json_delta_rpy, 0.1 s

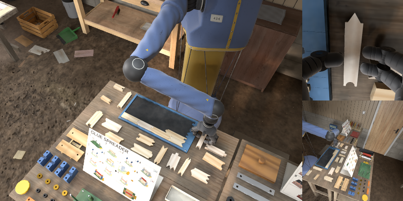R 669 -94 18, -1 -1 -100, 46 89 -1, 28, tips 0 -26 158, 15 24 160, -15 24 160. Base. Camera 1330 -368 1326, -58 -3 -81, -4 100 -1

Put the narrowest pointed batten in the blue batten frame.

{"arm": {"grip": 0.17, "thumb": {"thumb_x": 0.0, "thumb_y": 3.0, "thumb_z": 0.0}, "index": {"index_x": 0.0, "index_y": -1.3, "index_z": 0.1}, "middle": {"middle_x": 0.0, "middle_y": -1.8, "middle_z": 0.1}}}
